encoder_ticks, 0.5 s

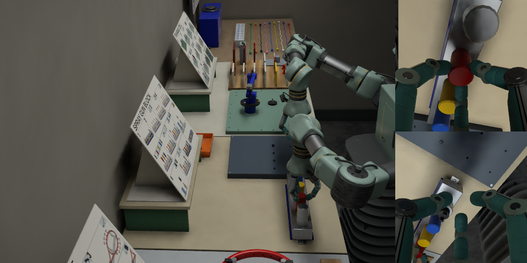R joints 115 31 -93 117 -101 108 56, 392 -103 157, 0 0 -100, -100 9 0, 26, tips 0 -21 146, 19 11 146, -18 10 146. L joints 98 39 -85 119 -120 118 83, 417 159 87, 0 0 -100, 74 67 0, 26, tips 0 20 147, 18 -11 146, -19 -10 146. Torso joints 298. Base. Camera 693 1539 1037, 2 -89 -46, -100 0 -5
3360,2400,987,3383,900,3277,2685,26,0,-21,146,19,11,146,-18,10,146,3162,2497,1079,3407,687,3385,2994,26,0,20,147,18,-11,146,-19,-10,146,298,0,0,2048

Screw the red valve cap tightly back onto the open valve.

3360,2401,987,3384,900,3277,2686,27,0,-21,146,19,11,146,-18,11,146,3233,2499,986,3408,762,3288,2259,11,0,-2,135,-7,6,129,7,3,129,298,0,0,2048
